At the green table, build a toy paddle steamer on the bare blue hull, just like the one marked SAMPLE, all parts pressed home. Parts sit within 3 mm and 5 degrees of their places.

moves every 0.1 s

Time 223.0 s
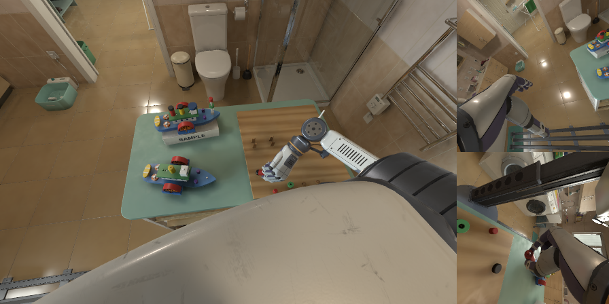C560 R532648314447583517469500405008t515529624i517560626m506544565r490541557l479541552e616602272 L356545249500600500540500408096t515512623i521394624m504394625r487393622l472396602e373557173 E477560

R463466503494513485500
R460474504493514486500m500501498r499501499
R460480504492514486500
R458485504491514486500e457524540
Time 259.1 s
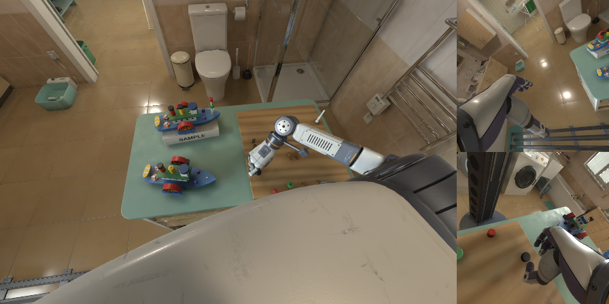C560 R532668325500600500422500437024t517520606i517573607m507543574r490540566l479539560e608604292 L356545249500600500540500408096t515512623i521394624m504394625r487393622l472396602e373557173 E477560

R500500500
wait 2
R500503500
R500507500
R500511499
R500514499
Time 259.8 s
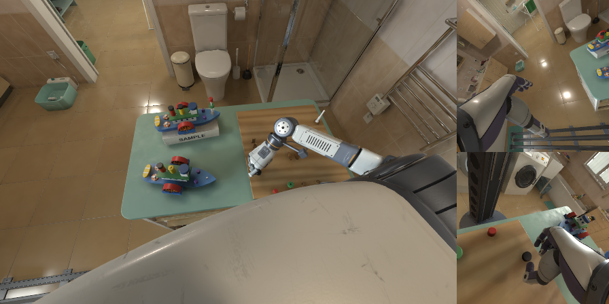C560 R532670325500600500422500437024t517520606i517573607m507543574r490540566l479539560e607605291 L356545249500600500540500408096t515512623i521394624m504394625r487393622l472396602e373557173 E477560

R500515499
R499514500t500505500i500495500
R500511500
R500508501i500495500
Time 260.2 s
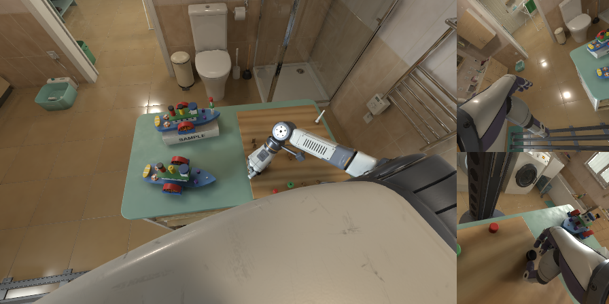C560 R531675325500600500422500437019t517523607i517570607m507543574r490540566l479539560e605607291 L356545249500600500540500408096t515512623i521394624m504394625r487393622l472396602e373557173 E477560

Rt501503500i501495500
Ri501495500
Ri500495500
Rt500502500i500495500
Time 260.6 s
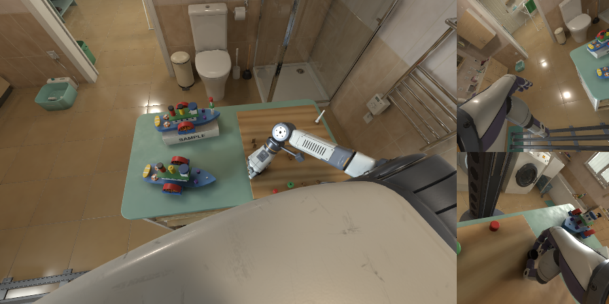C560 R531676325500600500422500437013t518526607i518564608m507543574r490540566l479539560e605607291 L356545249500600500540500408096t515512623i521394624m504394625r487393622l472396602e373557173 E477560

Rt500503500i500495500
Rt499501499i500499499
Rt500504498i501497498m500500498r500500498l500500498
Rt500507497i501494497m500500497r500500497
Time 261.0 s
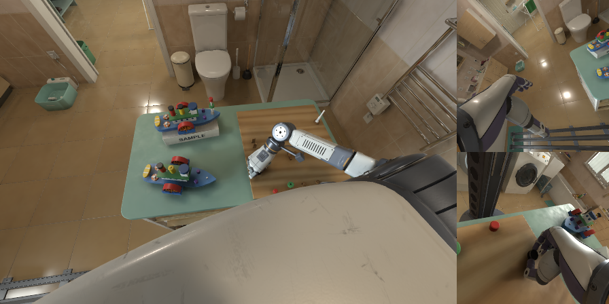C560 R531676325500600500422500437011t517527606i518563608m507543574r490540566l479539559e605607291 L356545249500600500540500408096t515512623i521394624m504394625r487393622l472396602e373557173 E477560

Ri501493497m500500497l501500497
R500497499t501507498i501491497m500500497r500500497
R500492499t501506498i501492497m500500497r500500497l501501497
R499483500t501503498i501494498m500500497
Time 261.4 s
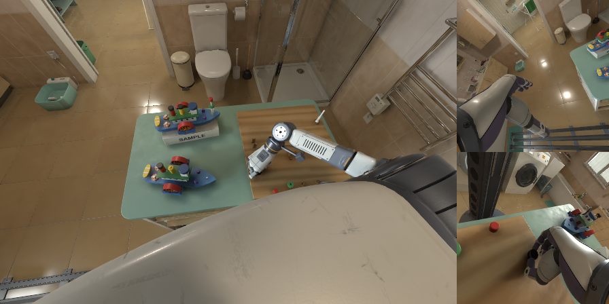C560 R531675325500600500422500437010t517529607i518562608m507544570r490540562l479539556e605606291 L356545249500600500540500408096t515512623i521394624m504394625r487393622l472396602e373557173 E477560

R498475500i501495498m500500497r500500497l500500498
R494466500500499500500m500500497l500500498
R489459499500498500500t500502498r500501498
R481455499500497500500m500501498l500501499
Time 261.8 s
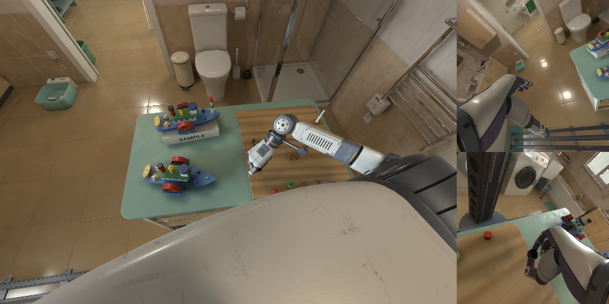C560 R529663325500600500423500436010t518529607i518563608m507544566r490540559l479540553e607603293 L356545249500600500540500408096t515512623i521394624m504394625r487393622l472396602e373557173 E477560

R471455498500496500500e485505517
R460460498499495500500r499501499l500501499
R453468497499495500500r499501499
R448476497499495500500
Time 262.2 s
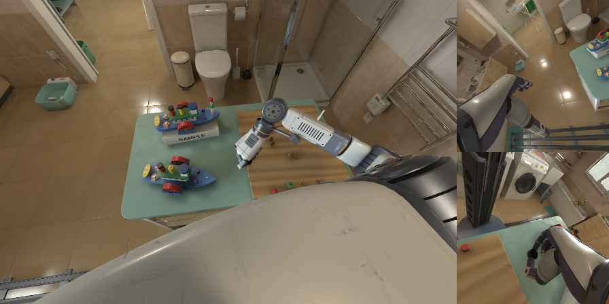C560 R515647324500600500427500432010t518529607i518563608m507545565r490541558l479541553e599606301 L356544249500600500540500408096t515512623i521394624m504394625r487393622l472396602e373557173 E477560

R445483497500495500500
R443489497500495500500
R442493496500495500500
R442497496500495501500
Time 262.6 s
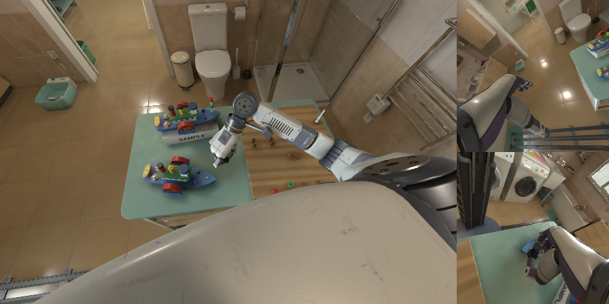C560 R494642323501600500431500427010t518529607i518563608m507545565r490542558l478541552e579612310 L356545249500600500540500408096t515512623i521394624m504394625r487393622l472396602e373557173 E477560

R441499496500495501500t499502499
R442500497500495500500
R441501497500495500500t499503498i501494497m500500499r500501499
R443502496500495501500t500504498i501493497l500501499
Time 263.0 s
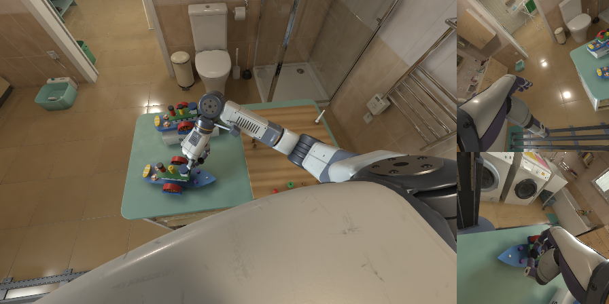C560 R471642321501600499437500423010t518529607i518563608m507545565r490542558l478541552e556614315 L356545249500600500540500408096t515512623i521394624m504394625r487393622l472396602e373557173 E477560

R448502496500496501500t500505497i501492496m500500498
R454503496501497501500t501506497r500501499
R459504497501498500500t501507497i502491496e465488508
R466506498500498500500e471488507
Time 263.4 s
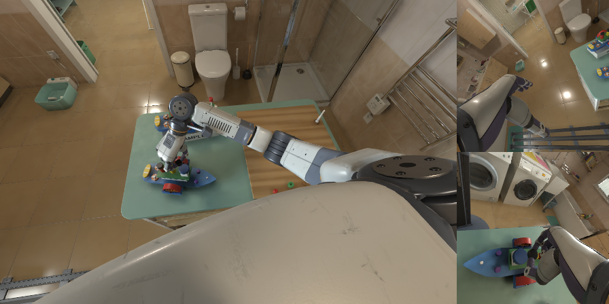C560 R453644319500600500440500420010t518529607i518563608m507545563r490543557l478542551e539612317 L356545249500600500540500408096t515512623i521394624m504394625r487393622l472396602e374557173 E477560

R472506499t500507497r500500499
R481508499500499501500
R489509499t500505497i501492496
R496507500t500503498i500494497
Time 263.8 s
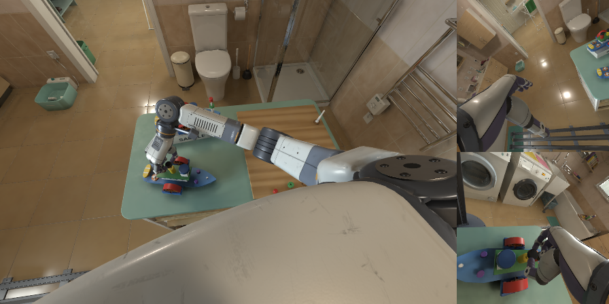C560 R445646319501600499442500419010t517529607i518563608m507545563r490543556l478542551e532610318 L356545249500600500540500408096t515512623i521394624m504394625r487393622l472396602e374557173 E477560

Rt500502499i500495498m500500501
R501501500r500500501
Rm500500502l501499501
Rt500502498
